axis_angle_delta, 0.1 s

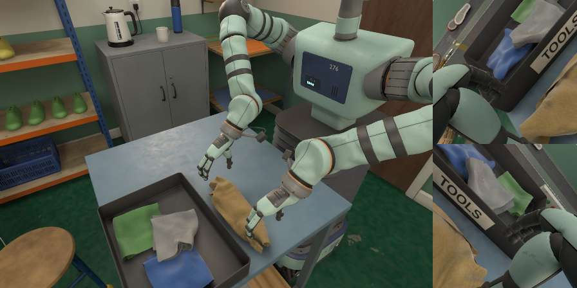R 554 36 87, 1 -1 -100, 100 1 1, 70, tips 13 -2 104, 17 81 105, 3 81 105. L 555 245 88, 0 0 -100, -100 8 -1, 70, tips 13 2 105, 18 -80 106, 3 -80 105. Base. Camera 822 475 576, -41 -68 -60, -85 52 -1

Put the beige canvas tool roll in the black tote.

right position: 0.0 0.0 -0.5; thumb: 0.0 0.1 0.0; index: 0.0 -0.1 0.0; middle: 0.0 0.0 0.0
left position: 0.0 0.0 -0.5; gripper: 7.0; thumb: 0.0 0.0 0.0; index: 0.0 0.0 0.0; middle: 0.0 0.0 0.0
base: 0.0 0.0 0.0
